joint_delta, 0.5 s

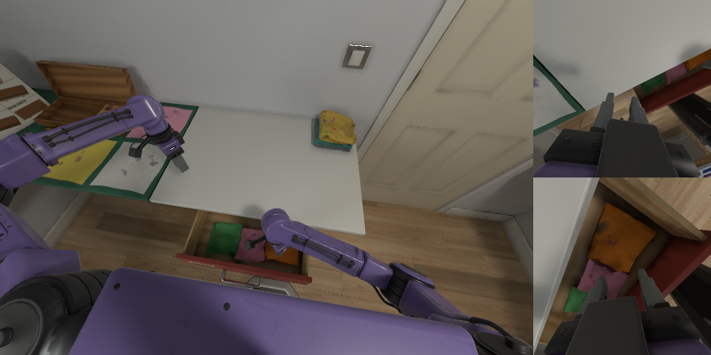R joints 26 19 107 107 -109 -119 165, 303 9 786, 0 0 -100, -76 -65 0, 57. L joints 103 71 66 100 -51 -95 17, 474 361 971, -9 -11 -99, -61 -78 14, 29. Torso joints 818. Base. Head 9 57. Camera 119 11 1520, 53 8 -84, 15 -99 0

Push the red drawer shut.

R528515492555569440431493 B500500500
